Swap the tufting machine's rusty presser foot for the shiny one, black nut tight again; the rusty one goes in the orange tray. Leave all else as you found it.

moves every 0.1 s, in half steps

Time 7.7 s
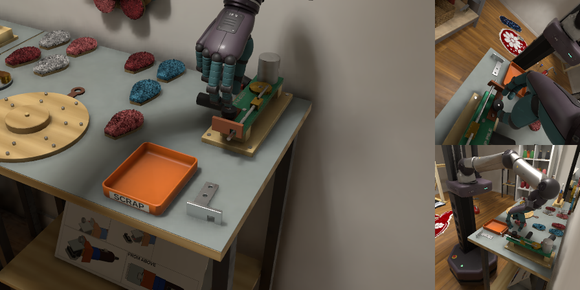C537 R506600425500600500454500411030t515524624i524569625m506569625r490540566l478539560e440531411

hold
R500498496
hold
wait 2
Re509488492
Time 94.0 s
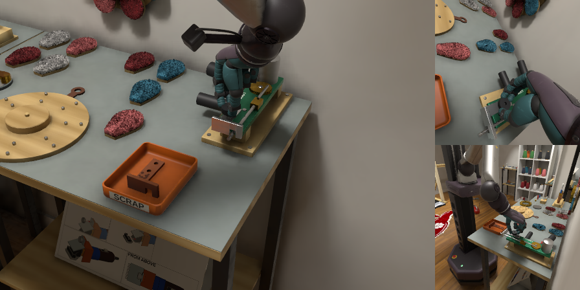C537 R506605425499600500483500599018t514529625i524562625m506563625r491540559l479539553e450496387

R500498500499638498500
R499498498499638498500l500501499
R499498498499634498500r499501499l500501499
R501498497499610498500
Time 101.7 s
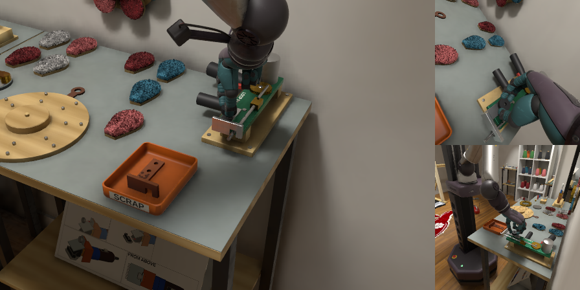C537 R506606426499600500503500600018t516528624i524561625m507562625r491541559l479540553e447492386

R501498497499638498500
R500498496499634498500t500516495r499501499l500501498
R500498496499612498500
R500500496499588498500e473484495
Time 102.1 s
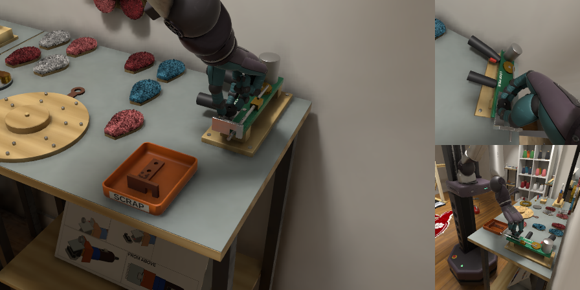C537 R506606426499600500573500569018t515529624i524561625m507563625r490542557l478541551e434486387

R501500497499570498500r500501499e521480463
R501498497499562498500e543480452
R501498497500570500500
R502498496500594500500e522508498
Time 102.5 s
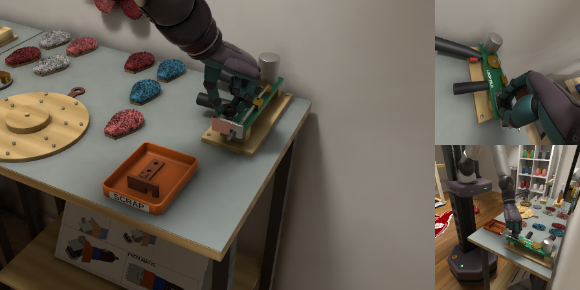C537 R506606425500600501594500534018t515529624i524561625m507563625r490543556l478542551e438483382

R502498496500618500500
R500500496498634501500
R498500497498638501500e518558550
R498500497498638501500
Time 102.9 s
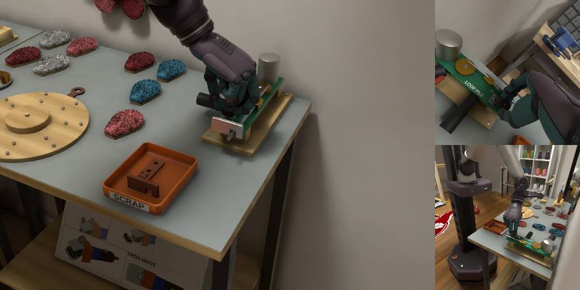C537 R506606425500600501593500463018t515529624i524560625m507563625r490543556l478542551e439489387

R498498497498638501500
R498498497499638503500
R498500497499638503500e559592536
R498500497499638503500
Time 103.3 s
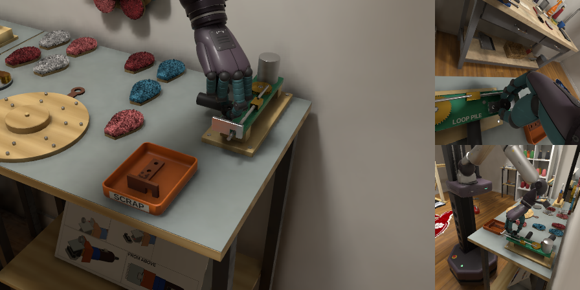C537 R506606425501600501537500407018t514529624i524560625m507563625r490543556l478542551e446502395

R496500498499638503500t503516496
R497500499499638503500
R497498499501616502500
R499498498501574502500
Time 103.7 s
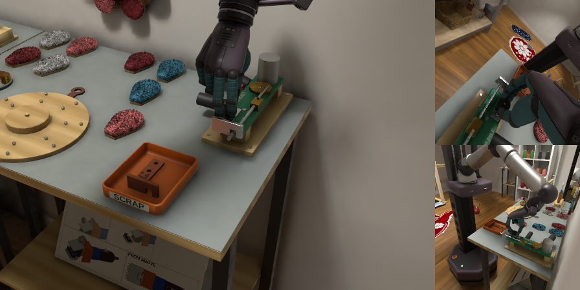C537 R506606425500600500460500408018t516529624i524561625m507563625r490543556l478542551e457517396

hold
hold
R499498498500502500500
hold
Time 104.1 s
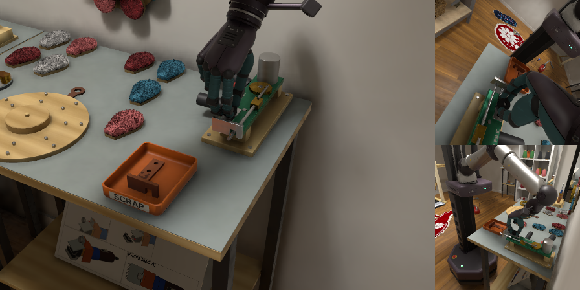C537 R506606425500600500447500415018t516529624i524561625m507563625r490543556l478542551e460519395

hold
R499498498502490499500t500513497i499493498m499493498
R499498498502474499500t500505499i500497499m500497499
R499498498502436499500t500499500i500501500m500501500e473470510
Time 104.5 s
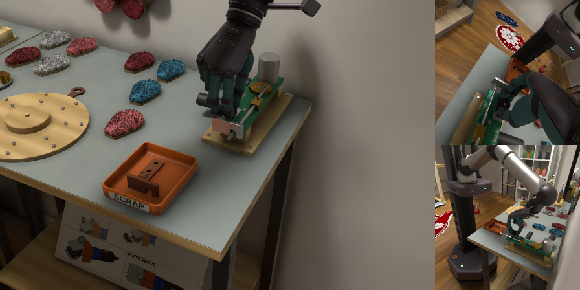C537 R506606425500600500450500413019t516529624i524561625m506563626r490543556l478542551e459518395

R500498500500400500500t500497500i500503500m500503500
R499498498500374500500t499495500i499505500m500505500
R499496498499366498500t499495500i499507500m500506500r500498503l500499501
R501496497499362498500t499498500i500506500m500503500r500498506l500498505e433410483
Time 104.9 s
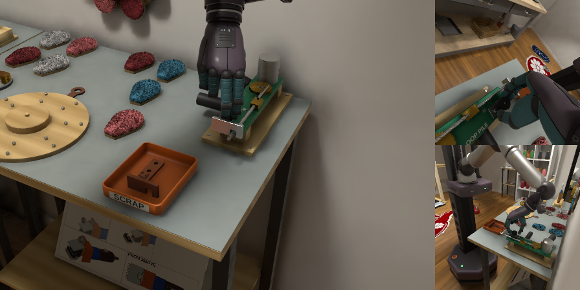C537 R506606425500600501510501401029t516524624i523567626m506568626r490542557l478541551e450508397

R501496497499362498500t499500500i500503500r500498506l500499504
R499496498499362498500i501500500r500500503l500500504
R498496497499362498500i500499500r500500502l501499504
R498496497499362498500r500500502l501499504e471428447
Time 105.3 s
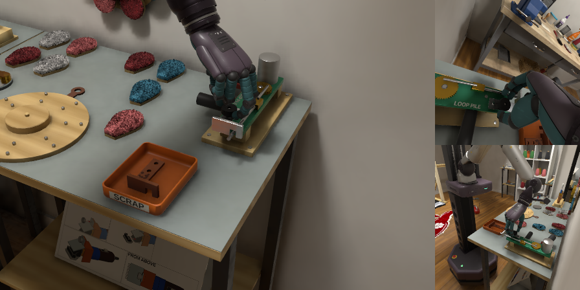C537 R506605426500600500578500437031t515524624i524570626m506569626r490541562l478540556e441493391

R498498497500360500500r500499503
R498498497500360500500r500500502
R498498497500364500500r500500502l500500501
R495500496500376500500
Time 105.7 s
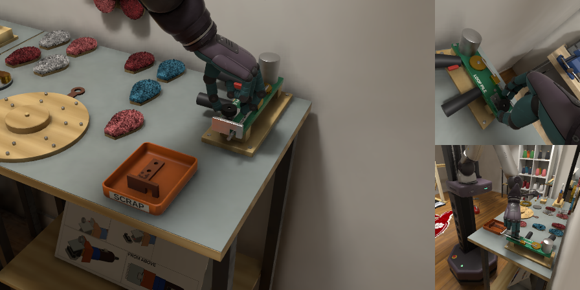C537 R507605426500600500599500512031t515524625i524570626m506569626r490540565l479539559e439484382

R494500494500390500500
R493500493501396502500t500501500
R494498494500388500500e507522522
R498496497502376499500e545524500
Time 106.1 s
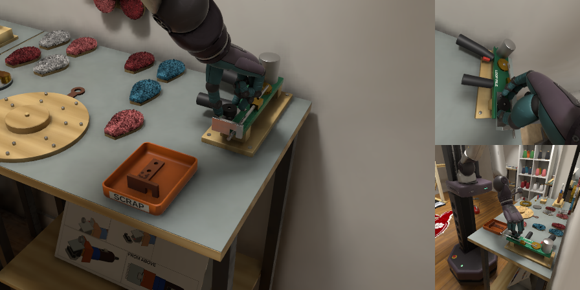C537 R506605426500600500572500569030t515524624i524570626m506569626r490540566l479539560e436485385

R500496496502368499500
R498498494501364502500
R498498494501364502500
R498500494501364502500
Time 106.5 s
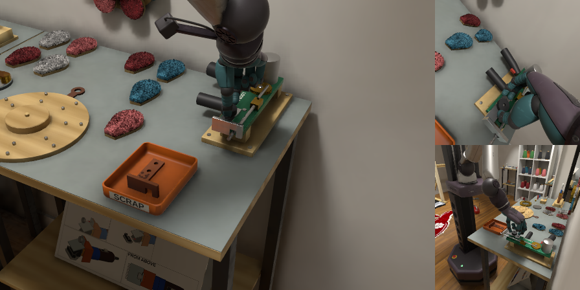C537 R506605426501600500503500600030t515524625i524570626m506569626r490540566l479539560e448491384

R498500494501364502500
R498500494500362500500
R498500494500362500500
R501500494500374500500
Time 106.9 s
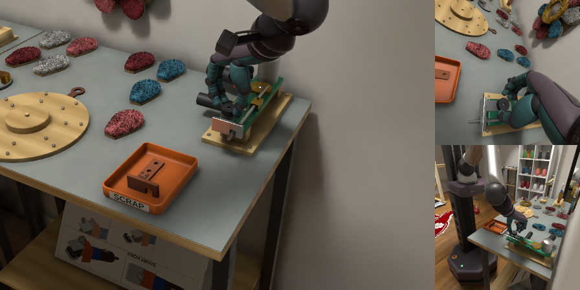C537 R506605426501600500431500572030t515524625i524570626m506569626r490540566l479539560e459503386

R500500496499414503500
R501500497499456503500
hold
hold
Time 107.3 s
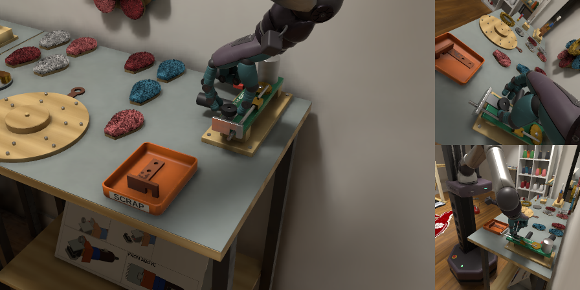C537 R506606425500600500409500541030t515524625i524570626m506569626r490540566l479539560e462511388

R499498498
Rt500502500i500498500m500498500
R499498498500502500500t500505500i500494500m500494500
R499500498500506500500t500505500
R499500498500512500500t500505500i500494500m500494500
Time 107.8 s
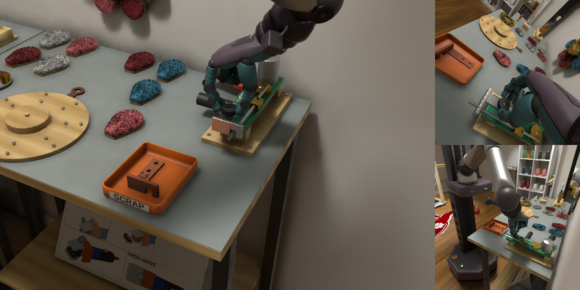C537 R506606425499600500409500541022t515528625i524565626m506565626r490540566l479539560e462511388

R499500498500518500500t499500500i500494500m500499500
R499500498501544497500i500496499m500499499
R499500498499582498500t501508498m500495498r500500499l500500499
R499500498500614500500t502515496i499495498m499492497r500500497l501500497e463428479
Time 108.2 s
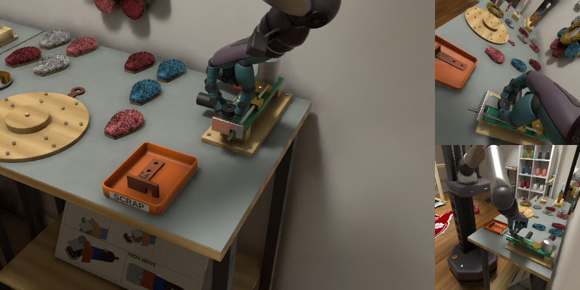C537 R506606425500600500421500561020t514528625i524562626m507564626r490540566l479539560e460507387

R499498498500630500500
R499498498502634499500r500500497l501501497
R499498498500634500500t502514496i498494498m500493497r500500497l501500497
R499498498500634500500t502516495m500492497r500500497l500500498
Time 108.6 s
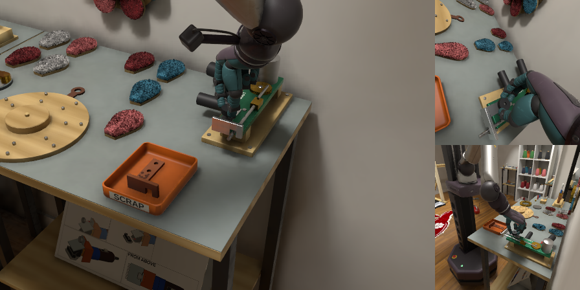C537 R506606425500600500486500599019t515529624i524562625m506563625r490540562l479540556e451494384

R501498497500634500500t502518495i499493498m500491497r500500497l500500498
R501498497499634498500r500500497l500500498
R501498497499634498500l500501498
R499498498499632498500i498492497m500491496r500501498l500501498
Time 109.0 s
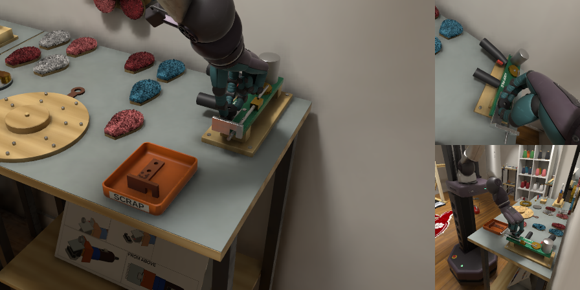C537 R506606425499600501560500580018t515529624i524561625m506563626r490540558l479540553e438486385

R500498500499626498500
R502498499499622498500
R502498499500624500500r499501499l500501499
R501498497498630501500
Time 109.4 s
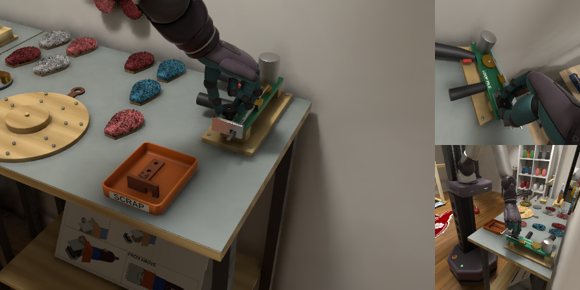C537 R506606425500600501598500518018t515529625i524561625m506563625r490541557l479541552e436484384

R499498498498634501500
R499500498498634501500t502519494r500502499
R499500498498634501500e528568551
R499498498498634501500
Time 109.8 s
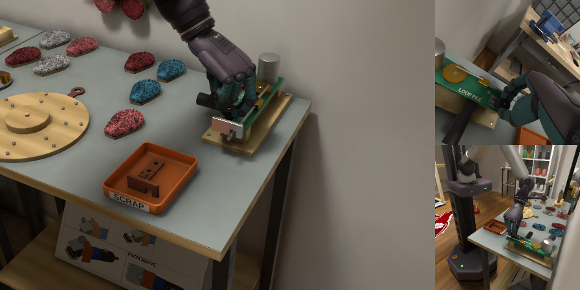C537 R506606425501600501582500443018t515529624i524561625m506563625r490543556l478541551e438492392

R499498498499634503500
R499498498499634503500
R501500497501634502500
R499500498500634500500e578594507
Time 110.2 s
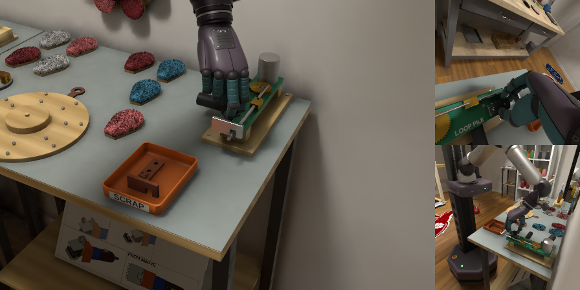C537 R506606425500600500518500402018t515530624i524562625m506563625r490543556l478541551e446507398

R499498498500634500500
R499498498499618503500
R501498497499578503500
hold
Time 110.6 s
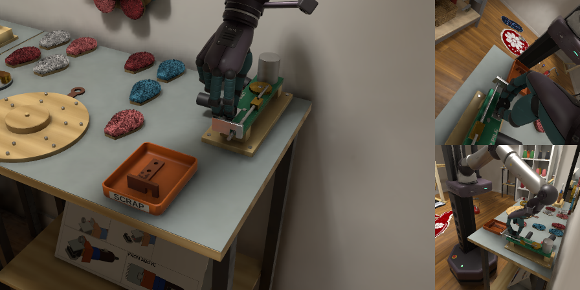C537 R506606425500600499451500413018t515530624i524562625m506564625r490543556l478541551e458519396

hold
hold
hold
R499498498502490499500t502511497i499495499m500494498
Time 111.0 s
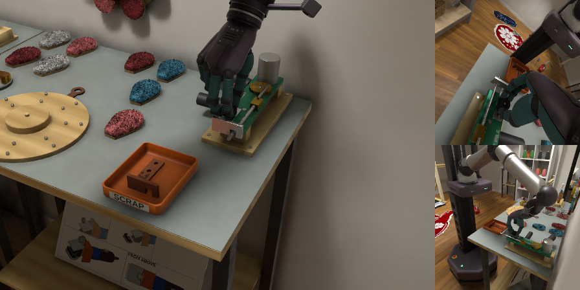C537 R506606425500600499447499415018t515530624i524562625m506564625r490543556l478541551e459520396

R499498498502476499500t500502500i500499500m500499500
R499498498502440499500t500498500i500502500m500502500
R499498498500406500500t499496500i500504500m500504500
R499498498500380500500t499495500i500505500m500505500r500499501l500499501
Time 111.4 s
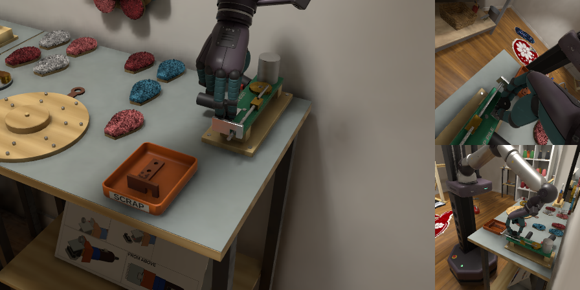C537 R506606425500600500481500402024t515526625i524565625m506566626r490543556l478541551e454515398

R499496498500370500500i500505500m500504500r500499502l501498503
R498496497499366498500t500498500m500504500r500498506l501498505e434412485
R500496496499366498500r500499504l500499503
R498496497499366498500m500500499l500500502
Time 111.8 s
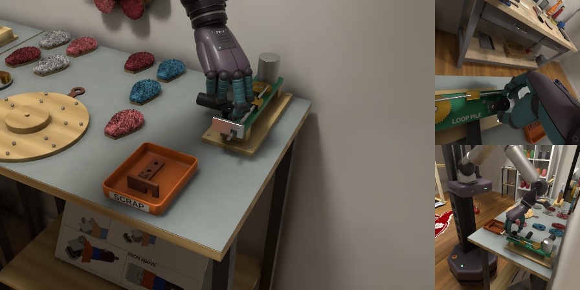C537 R506606425500600500554500416031t515524625i524569625m506571626r490541561l478539555e443501396

R499498498500366500500m500499500r500498503l500500502
R497498499500366500500t500501500m500499500
R499498498502366499500r500499503
R498498497502368499500l501500502e491450452
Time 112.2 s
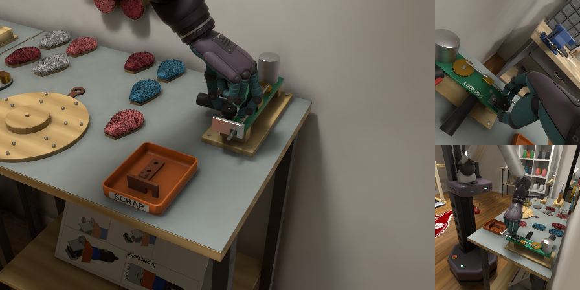C537 R507605425500600500598500478030t515525625i524569625m506570625r490539564l478539557e436489389

R498498497502368499500
R496500498500368500500r500501501l500500502
R495500496500368500500r500501501l500500501e503496493
R495500496500368500500
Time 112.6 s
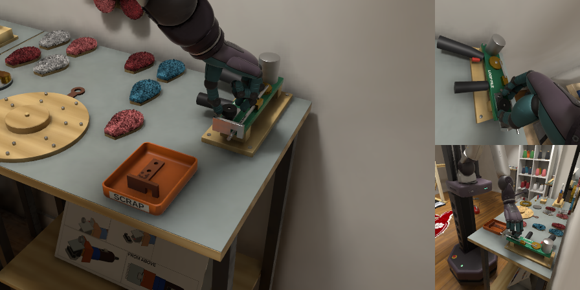C537 R506605426500600499585500552030t515525625i524569625m506570625r490540565l479539559e437484383

R497498495501368502500r500500501
R500498496503366501500
R501498494503366501500
R500500493503366501500
